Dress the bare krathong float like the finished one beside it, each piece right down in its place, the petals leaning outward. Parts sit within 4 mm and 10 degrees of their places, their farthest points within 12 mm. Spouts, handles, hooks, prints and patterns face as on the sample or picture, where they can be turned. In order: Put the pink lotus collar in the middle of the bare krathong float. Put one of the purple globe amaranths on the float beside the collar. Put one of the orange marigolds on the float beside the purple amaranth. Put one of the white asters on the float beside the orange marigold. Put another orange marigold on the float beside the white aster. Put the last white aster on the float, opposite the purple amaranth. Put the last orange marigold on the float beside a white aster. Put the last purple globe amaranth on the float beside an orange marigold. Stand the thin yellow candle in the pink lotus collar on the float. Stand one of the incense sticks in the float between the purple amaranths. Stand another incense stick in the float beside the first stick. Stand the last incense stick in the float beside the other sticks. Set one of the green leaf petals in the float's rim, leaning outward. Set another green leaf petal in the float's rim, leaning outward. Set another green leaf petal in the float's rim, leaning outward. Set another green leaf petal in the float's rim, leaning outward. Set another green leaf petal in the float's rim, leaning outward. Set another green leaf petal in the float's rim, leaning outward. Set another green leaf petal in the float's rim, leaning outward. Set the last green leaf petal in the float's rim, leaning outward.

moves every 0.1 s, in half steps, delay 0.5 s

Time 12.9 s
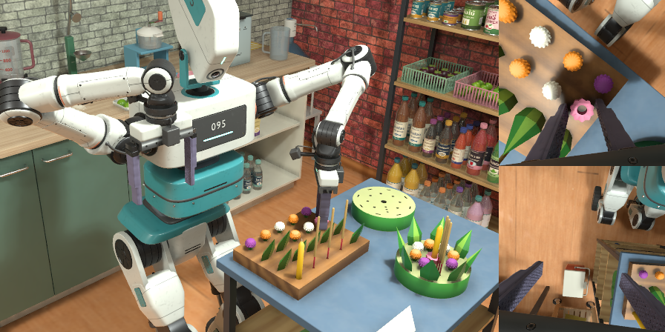C527 R459664532500600500574500567128e386614534 L557718590500600500498500600046e582624655

hold
hold
L500490500500500500497
L500474500
L511458506500502500500
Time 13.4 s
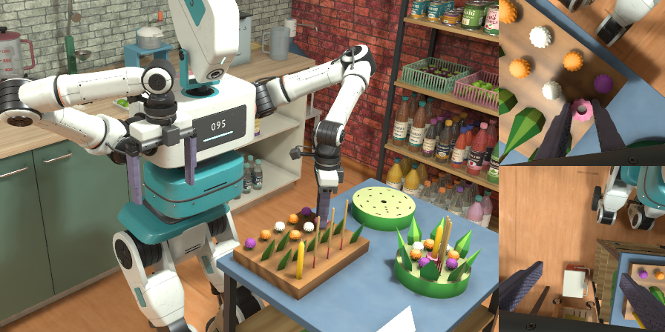C527 R459664532500600500574500567128e386614534 L557718590500600500498500600033e582624655

L530446518500506500500
L556450534500522500500
L584464551500546500500
L602478561500564500500e509534586
L607488564502572500500e506536578
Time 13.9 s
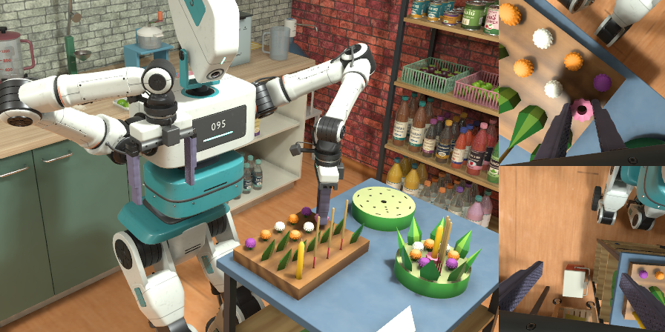C527 R459664532500600500574500567128e386614534 L558713590501600500499500600033e582623658

L607498564502570500500e503542567
L609506564502562498500
L597518558502546498500
L579530549502524498500e502542532
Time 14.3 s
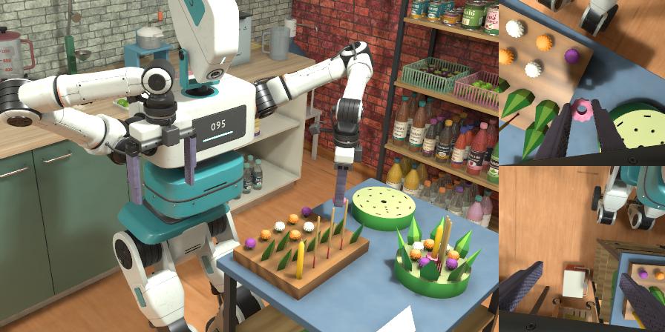C527 R459664532500600500574500567128e386614534 L578704602500600499536501593033e584628675

L554536534
L528534517
L511524504
hold
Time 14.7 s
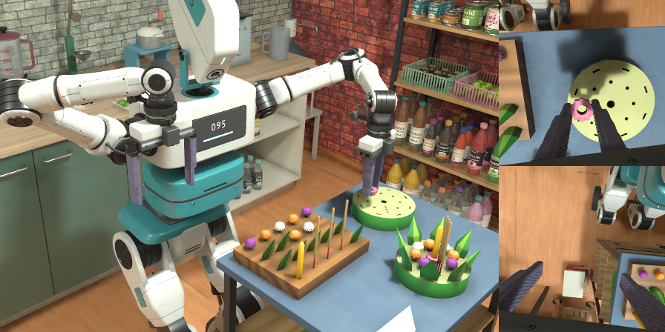C527 R459664532500600500574500567128e386614534 L599706616499600499570501571033e584637689

hold
hold
L500510500
L500518500
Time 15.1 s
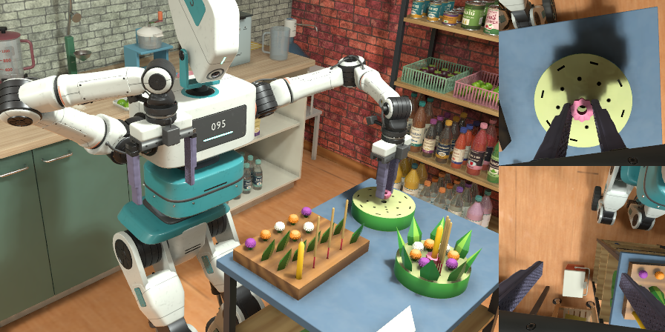C527 R459664532500600500574500567128e386614534 L605712619500600500571500570033e584642691

L500516500
L500508500
L500504500
hold
